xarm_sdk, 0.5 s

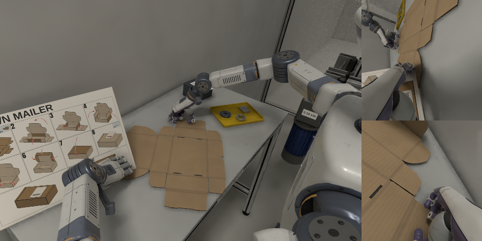R 629 -326 1, -14 -8 -99, 88 45 -16, 29, tips 16 17 107, 16 78 107, 6 43 74, -10 41 66, -22 39 59. L 632 128 12, 45 -8 -89, 17 98 0, 96, tips 15 36 106, 21 -129 107, 4 -130 108, -12 -131 104, -31 -125 83. Base. Camera 171 491 675, 41 -71 -57, -84 -54 7
right.set_servo_cartesian([628.6, -325.6, 0.7, -170.7, 0.2, 116.9])
right.set_gripper_position(257)
right.move_thumb(16.0, 16.7, 106.6)
right.move_index(15.9, 78.3, 107.2)
right.move_middle(6.0, 43.2, 74.4)
right.move_ring(-10.0, 40.7, 65.7)
right.move_little(-21.6, 39.3, 59.1)
left.set_servo_cartesian([632.0, 128.2, 12.3, -179.7, 27.2, 170.1])
left.set_gripper_position(850)
left.move_thumb(15.0, 36.3, 106.1)
left.move_index(21.0, -129.3, 107.5)
left.move_middle(4.3, -130.3, 108.0)
left.move_ring(-11.8, -130.8, 104.1)
left.move_little(-30.8, -125.1, 83.2)
base.move(0.0, 0.0, 0.0)

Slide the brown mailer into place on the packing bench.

right.set_servo_cartesian([618.2, -327.5, -6.6, -169.9, 0.3, 116.1])
right.set_gripper_position(251)
right.move_thumb(15.9, 16.3, 106.5)
right.move_index(15.2, 77.0, 108.5)
right.move_middle(6.0, 43.7, 74.8)
right.move_ring(-10.0, 40.7, 65.8)
right.move_little(-21.4, 39.3, 59.1)
left.set_servo_cartesian([637.0, 127.9, 11.5, -179.9, 27.1, 170.3])
left.move_thumb(14.5, 35.8, 106.5)
left.move_index(21.6, -128.9, 107.7)
left.move_middle(4.3, -130.4, 108.0)
left.move_ring(-13.0, -130.8, 104.6)
left.move_little(-30.4, -124.8, 84.0)
base.move(0.0, -0.1, 0.0)
